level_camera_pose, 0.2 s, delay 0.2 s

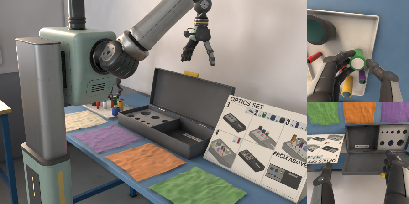R 205 238 1380, 0 100 0, -69 0 72, 126, tips 0 -75 145, 23 74 147, 0 74 147, -23 74 147. L -242 590 1963, -1 100 0, 76 1 65, 36, tips 0 27 145, 23 -15 147, 0 -27 146, -23 -11 146. Base. Camera 647, 1 30 95, 100 -2 0
R551559595500600500431500572126t500500500i500500500m500500500r500500500 L440647741499600500576501565036t500500500i500500500m500500500r500500500 B500500500

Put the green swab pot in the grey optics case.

L440646741499600500576501565021t500493499i500504499m500504499r500503499
